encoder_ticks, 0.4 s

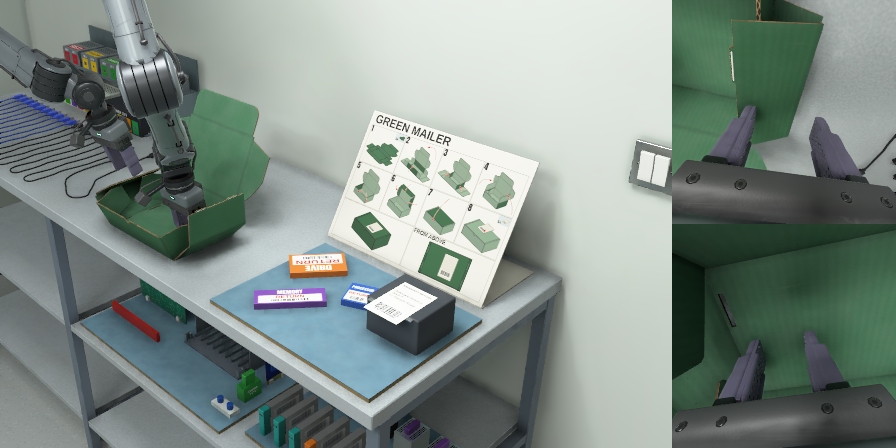R joints -2 32 -65 84 -7 -50 64, 209 -154 866, 14 2 -99, -18 98 0, 44. L joints -25 21 -56 101 40 -51 32, 171 81 957, 31 -3 -95, -17 98 -9, 60. Torso joints 767. Base. Camera -453 -1580 1701, 53 71 -47, 80 -60 1
2031,2408,1308,3005,1966,1480,2776,44,1764,2281,1410,3197,2506,1467,2409,60,767,0,0,2048

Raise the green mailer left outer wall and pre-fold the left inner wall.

2033,2399,1297,2983,1978,1494,2770,44,1796,2209,1412,3112,2407,1520,2464,60,766,0,0,2048
